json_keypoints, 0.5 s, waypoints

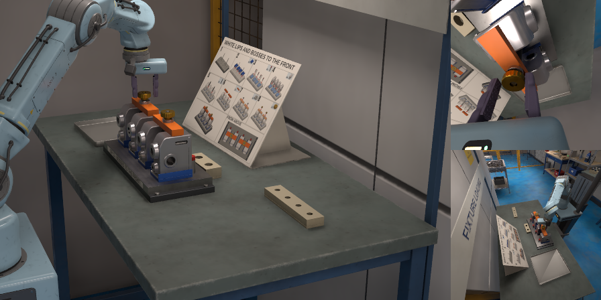R 528 428 187, 0 1 -100, -97 26 0, 42. Base. Camera -62 -1403 707, 40 86 -33, 91 -42 0
{"arm": {"points": [527.8, 426.8, 307.4, 557.9, 420.2, 187.4, 498.2, 436.2, 187.4]}, "base": [0.0, 0.0, 0.000]}

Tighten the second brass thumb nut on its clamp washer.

{"arm": {"points": [534.8, 409.5, 307.1, 556.0, 431.8, 187.0, 512.2, 388.1, 187.1]}}
